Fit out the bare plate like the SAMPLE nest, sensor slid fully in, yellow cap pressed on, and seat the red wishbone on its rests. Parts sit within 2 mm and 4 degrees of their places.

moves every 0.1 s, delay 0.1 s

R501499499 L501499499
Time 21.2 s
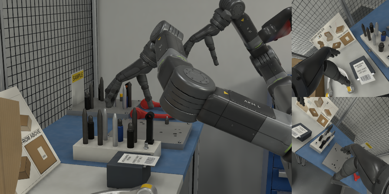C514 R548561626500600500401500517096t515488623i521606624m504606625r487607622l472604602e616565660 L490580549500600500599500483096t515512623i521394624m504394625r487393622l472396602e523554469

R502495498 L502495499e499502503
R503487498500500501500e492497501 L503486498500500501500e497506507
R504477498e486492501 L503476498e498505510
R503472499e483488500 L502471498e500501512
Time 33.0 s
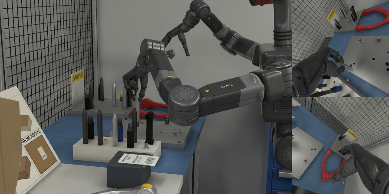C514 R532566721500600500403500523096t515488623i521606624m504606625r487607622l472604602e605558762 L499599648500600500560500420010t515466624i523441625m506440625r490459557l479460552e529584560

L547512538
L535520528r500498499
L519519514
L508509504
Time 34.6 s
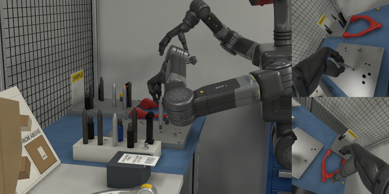C514 R532566721500600499403500523096t515488623i521606624m504606625r487607622l472604602e605558762 L516608663500600500560500420010t515466624i523441625m506440625r490457556l478459551e528588569

L501505499
L501505499
L502504497501500501500
L503505496502500501500
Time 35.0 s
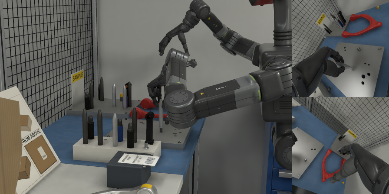C514 R532566721500600499403500523096t515488623i521606624m504606625r487607622l472604602e605558762 L516610663500600500560500420010t515466624i523441625m506440625r490457556l478459551e529590569

L502507496502500501500
L501509497
L501508499
L501506499
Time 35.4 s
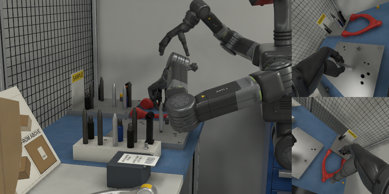C514 R532566721500600499403500523096t515488623i521606624m504606625r487607622l472604602e605558762 L517614662499600502560502420010t515466624i523441625m506440625r490457556l478459551e530593567

hold
hold
hold
L501500499t500493498i500504499m500504498
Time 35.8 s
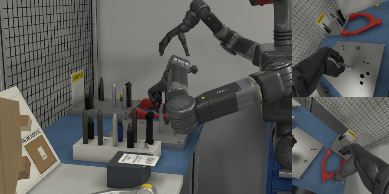C514 R532566721500600499403500523096t515488623i521606624m504606625r487607622l472604602e605558762 L517615662499600502560502420012t515467624i524441626m506439625r490457556l478459551e530593567

Lt499500500i500501500m500501500
Lt500501500i500499500m500499500
Lt500501500i499498500m500498500
Lt500502500i500497500m500497500
L500499499t500503500i500497500m500497500
Lt500508500i500491500m500491500r500502504l500500502
Lt500510500i500489500m500490500l500501503
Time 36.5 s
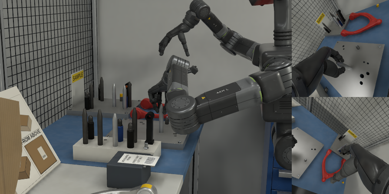C514 R532566721500600499403500523096t515488623i521606624m504606625r487607622l472604602e605558762 L517615662499600502560502420018t515470624i524437625m506436625r490457556l478459551e530593567

Lt500509500r500502507l501502506
Lr500500504
Lr500500504l500500503
Lr500500502l500500502
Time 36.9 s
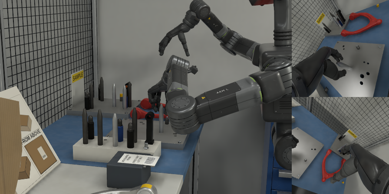C514 R532566721500600499403500523096t515488623i521606624m504606625r487607622l472604602e605558762 L517615662499600502560502420038t515479624i524427626m506427625r490459563l479461557e530593567

L499488497r500500502l500500502
L494468495r500500502
L480457487500501500500
L462464475500502500500r500501501l500500501
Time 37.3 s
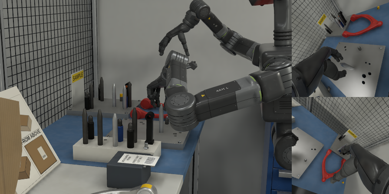C514 R532566721500600499403500523096t515488623i521606624m504606625r487607622l472604602e605558762 L514606661499600502560502420038t515480624i524427626m506426625r490459565l478461559e529588567

L447480465
L439493460500502500500
L438499460500502500500
L437502460499503500500
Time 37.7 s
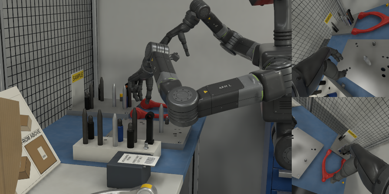C514 R532566721500600500403500523096t515488623i521606624m504606625r487607622l472604602e604558762 L492602647500600502557502418038t515480624i524427626m506426625r490460566l478461560e529585558

L438502461e500491492
L438502461499502500500e499489498
L438502461500502500500
L439504461500503500500
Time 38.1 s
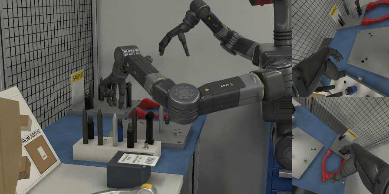C514 R532566721500600500403500523096t515488623i521606624m504606625r487607622l472604602e605558762 L468603632501600501555500416038t515480624i524427626m506426625r490460566l478461560e529581557

L446512466
L462527475
L480535487499501501500
L493533494
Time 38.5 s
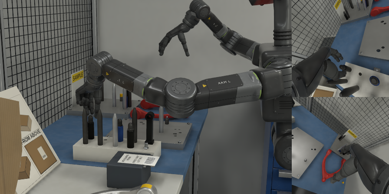C514 R532566721500600500403500523096t515488623i521606624m504606625r487607622l472604602e605558762 L451612622501600501553500415038t515480624i524427626m506426625r490460566l478461560e528580563

L499521498
L501510499
hold
hold
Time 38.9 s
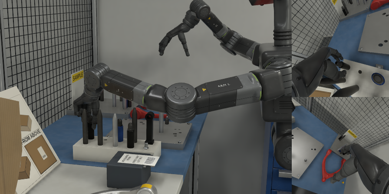C514 R532566721500600500403500523096t515488623i521606624m504606625r487607622l472604602e605558762 L451617621500600500553500415038t515480624i524427626m506426625r490460566l478461560e528583564

Lt500497500i500503500m500503500
Lt500495500i500505500m500505500
Li500505500
Lt500496500i500506500m500505500
Lt500496500i500506500m500505500
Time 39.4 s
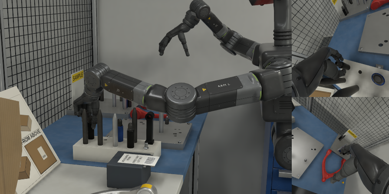C514 R532566721500600500403500523096t515488623i521606624m504606625r487607622l472604602e605558762 L451617621500600500553500415028t515475624i524432626m506432625r490460566l478461560e528583564

Lt500496500i500506500m500505500
Lt500496500i500506500m500505500
Lt500496500i500506500m500505500
Lt500501500i500501500m500505500
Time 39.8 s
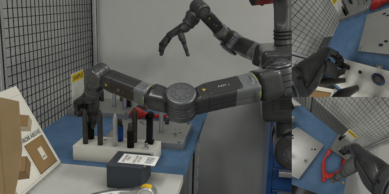C514 R532566721500600500403500523096t515488623i521606624m504606625r487607622l472604602e605558762 L451617621500600500553500415019t515472625i524438626m506437626r490460566l478461560e528583564

Lt500495499i499504499m500502499
Lt501486496i499507497m500504497r500500498l501500498
Lt502483495i499508497m500505497r500500497
L501498499l501500497
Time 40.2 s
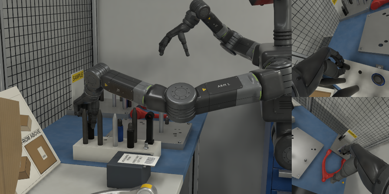C514 R532566721500600500403500523096t515488623i521606624m504606625r487607622l472604602e605558762 L451617621500600500553500415017t515471624i524439626m506438625r490460564l479461558e528583564

L501490499i498509497m500507497r500500497
L502480500t501485495r500500497l501500498
L504470505t501483495i498510497m500508497l500500498
L509467512t502481494i498511496m500509496r500500497l500500498
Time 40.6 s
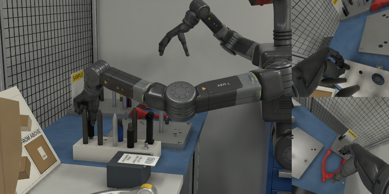C514 R532566721500600500403500523096t515488623i521606624m504606625r487607622l472604602e605558762 L451612622500600500553500415017t515470624i524439626m506438625r490460561l479461555e528581564

L519475530t502479493i498512496m500510496l500500498
L529486547r500499497l500499498e499499510
L536496558500500500500m499510496l500499498e499504515
L537499558t503479493l500499498e499504518
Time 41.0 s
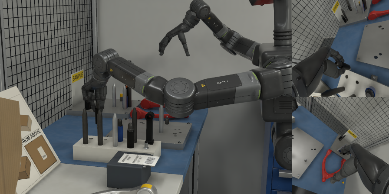C514 R532566721500600500403500523096t515488623i521606624m504606625r487607622l472604602e605558762 L460606637500600500553500415016t515470624i525440625m507438625r490459558l479460553e527580567

L538500559r499499499e500505523
L538501559e500504528
L537500558e500502532
L536500557r500499499l500499499e501500535
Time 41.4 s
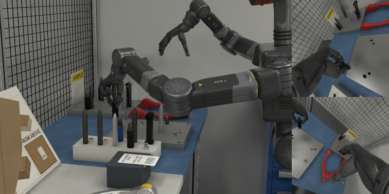C514 R532566721500600500403500523096t515488623i521606624m504606625r487607622l472604602e605558762 L474607660500600500553500415016t515470624i525440626m506439625r490459557l478459552e527581577

L537500558e503499539
L536500558e505497542
L537501558e507497544
L535503555e510499544
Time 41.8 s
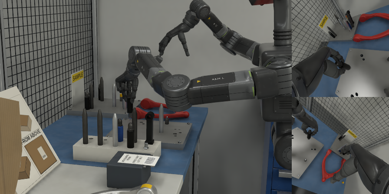C514 R532566721500600500403500523096t515488623i521606624m504606625r487607622l472604602e605558762 L487608684500600500553500415016t515470624i525440626m506439625r490458556l478458551e528580593

L529512544e510501534
L520520529e507499521
L510517513e503499508
Le501499503
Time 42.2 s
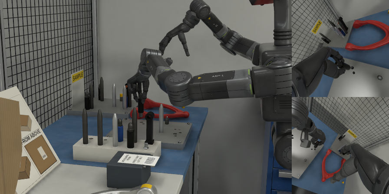C514 R532566721500600499403500523096t515488623i521606624m504606625r487607622l472604602e605558762 L496615697500600500553500415016t515470624i525440626m506439625r490458556l478458551e531580602

hold
R501498499
L501498499
hold
